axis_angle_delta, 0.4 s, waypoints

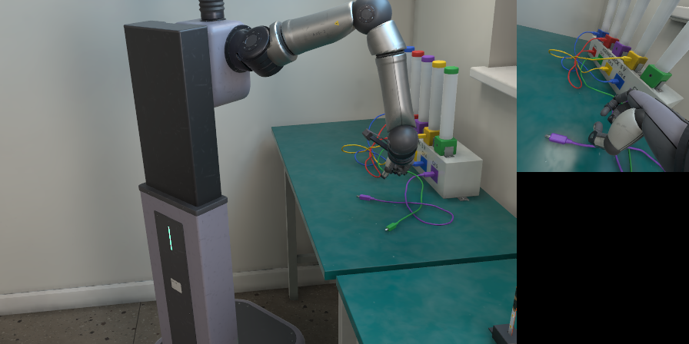R 267 -408 72, 0 47 -88, 100 1 0, 6, tips 14 26 90, 15 53 91, 5 36 63, -8 34 56. Base. Camera -905 -1135 653, 64 67 -38, 70 -71 -5

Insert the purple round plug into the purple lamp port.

position: -1.9 1.4 -4.1; rotation: 0.15 0.03 0.99 17.2; gripper: 0.6; thumb: 0.0 0.0 0.0; index: 0.0 0.0 0.0; middle: 0.0 0.0 0.0; ring: 0.0 0.0 0.0
base: 0.0 0.0 0.0
